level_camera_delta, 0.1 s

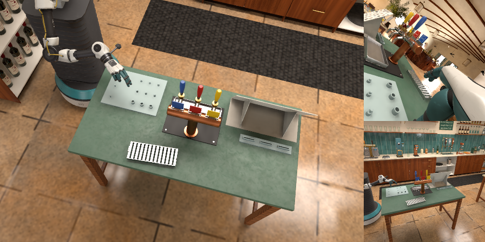R -240 1418 958, 34 81 -49, 56 -59 -58, 96, tips 15 -12 123, 23 105 124, 6 106 125, -10 40 67, -21 39 59. Base. Camera 1552, 5 89 45, 100 -6 0

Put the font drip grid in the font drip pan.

R500500500500500500500t500500500i500500500m500500499r500500500l500500500 B498465512
